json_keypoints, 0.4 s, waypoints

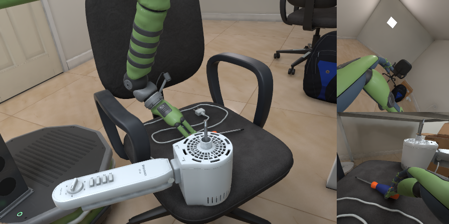R 212 -629 453, 38 -28 -88, -59 -81 0, 21, tips 29 47 145, 24 84 145, 6 82 146. L 533 -87 1014, 38 -88 -27, -92 -36 -12, 118, tips 15 27 141, 23 -110 144, 6 -110 144. Camera -432 -980 987, 72 47 -52, 50 -86 -10
{"right": {"points": [166.0, -595.6, 558.3, 223.8, -612.6, 452.5, 199.6, -645.8, 452.6], "thumb": [29.0, 46.8, 145.4], "index": [23.8, 84.2, 145.5], "middle": [5.8, 81.7, 146.1]}, "left": {"points": [487.0, 19.5, 1046.5, 469.0, -111.7, 1006.0, 596.6, -61.5, 1022.1], "thumb": [15.1, 27.5, 140.9], "index": [23.2, -110.2, 143.8], "middle": [6.1, -110.3, 143.7]}}

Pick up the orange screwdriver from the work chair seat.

{"right": {"points": [166.0, -596.0, 557.6, 219.3, -618.8, 451.7, 203.9, -639.9, 451.7], "thumb": [26.8, 82.6, 132.7], "index": [23.1, 64.1, 142.5], "middle": [5.4, 66.9, 143.3]}, "left": {"points": [486.9, 19.3, 1046.3, 469.0, -112.0, 1005.9, 596.5, -61.7, 1022.2]}}
